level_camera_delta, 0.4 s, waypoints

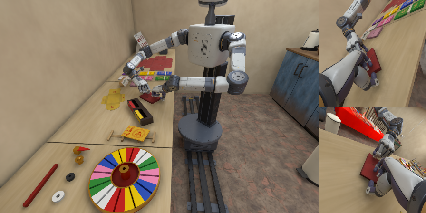R -121 514 971, 18 97 -17, 69 -24 -69, 18, tips 17 24 106, 17 70 108, 6 43 74, -10 40 66, -21 39 60. L -27 514 902, -18 97 17, 68 25 -69, 12, tips 17 -28 106, 17 -66 108, 6 -43 74, -10 -40 66, -22 -39 60. Base. Camera 525, -2 54 84, 100 4 0

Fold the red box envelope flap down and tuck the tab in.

R499490498512500513501t499501500i500501500m500500500r500500500l501500500 L508501491t500500500i500500501m500500500r500500499l500500500 B500500500
